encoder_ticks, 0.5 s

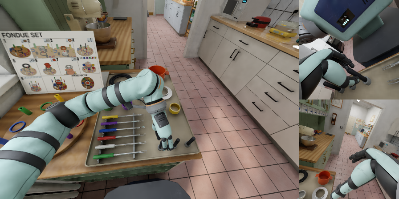R joints 141 89 -54 107 141 -122 125, 398 -223 497, 35 42 -84, 92 -33 22, 81, tips 13 -10 103, 18 89 104, 3 90 105. L joints 83 21 -55 99 153 -107 -30, 303 -73 72, -19 -7 -98, 91 35 -21, 23, tips 13 -21 104, 20 -57 105, 5 -57 105. Torso joints 166. Base. Head -6 36. Camera 198 -11 426, 64 -9 -76, -11 -99 2
3654,3066,1431,3266,3649,660,3466,81,13,-10,103,18,89,104,3,90,105,2993,2283,1425,3177,3786,828,1710,23,13,-21,104,20,-57,105,5,-57,105,166,0,0,2048,1976,2461

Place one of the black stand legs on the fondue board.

3654,3066,1431,3266,3650,660,3466,81,13,-10,103,18,89,104,3,90,105,2976,2281,1418,3176,3768,829,1698,7,13,-30,104,20,-47,105,5,-50,105,166,0,0,2048,1976,2462
